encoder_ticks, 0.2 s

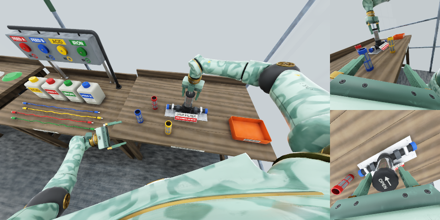R joints 79 43 -92 75 -124 90 46, 531 -305 162, 0 0 -100, -64 -77 0, 73. L joints 24 14 -7 47 138 -110 77, 441 137 85, 5 -100 -7, -90 -2 -44, 110. Torso joints 429. Base. Camera 109 -21 658, 58 -17 -80, -28 -96 0
2945,2536,997,2899,639,3069,2577,73,2323,2205,1974,2580,3613,795,2925,110,429,0,0,2048

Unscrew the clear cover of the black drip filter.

2920,2537,1038,2901,606,3094,2878,73,2323,2205,1974,2580,3613,795,2925,110,429,0,0,2048
